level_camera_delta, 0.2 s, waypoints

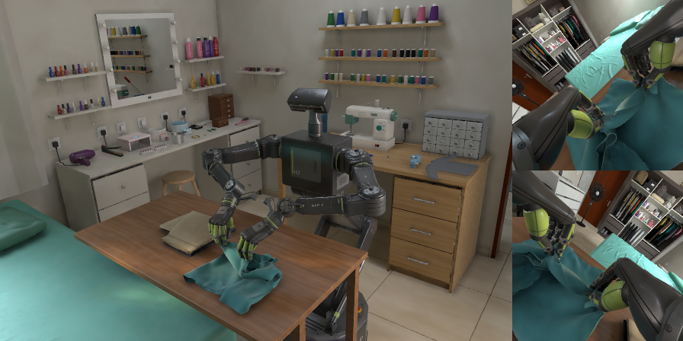R -160 772 1352, -3 96 -28, -48 -26 -84, 2, tips 17 36 124, 23 51 126, 4 54 124, -12 44 120, -27 49 110. L -74 770 1259, -28 96 -1, 86 25 44, 0, tips 13 -43 123, 24 -51 126, 4 -59 124, -13 -49 122, -27 -52 109. Base. Camera 1644, -2 34 94, 100 5 0

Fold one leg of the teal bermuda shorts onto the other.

R500500500500500500498t502528487i496480491m500495497r500500500l500501500 L500500500500500500515t503517501i499484500m500487501r499479501l498479501 B500500500
